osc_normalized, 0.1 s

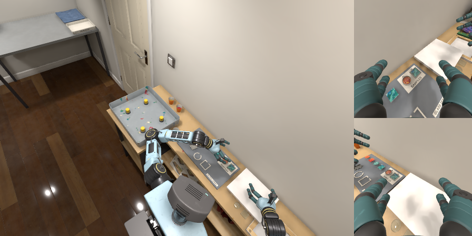R 508 -137 195, 63 57 -52, 67 -74 0, 100, tips 19 -58 131, 19 58 131, -19 58 131, -19 -58 131. L 507 132 196, 64 -57 -51, -67 -75 0, 100, tips 19 58 131, 19 -58 131, -19 -58 131, -19 58 131. Base. Camera -84 -66 1174, 39 46 -79, 82 -57 8

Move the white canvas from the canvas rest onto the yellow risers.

[-0.001, -0.003, 0.000, 0.000, 0.000, 0.000, -0.79, 0.000, 0.000, 0.000, 0.000, 0.000, 0.000, 0.000, 0.000, 0.000, 0.000, 0.000, 0.000, -0.001, -0.004, 0.001, 0.000, 0.000, 0.000, -0.79, 0.000, 0.000, 0.000, 0.000, 0.000, 0.000, 0.000, 0.000, 0.000, 0.000, 0.000, 0.000, 0.055, -0.080, -0.001]
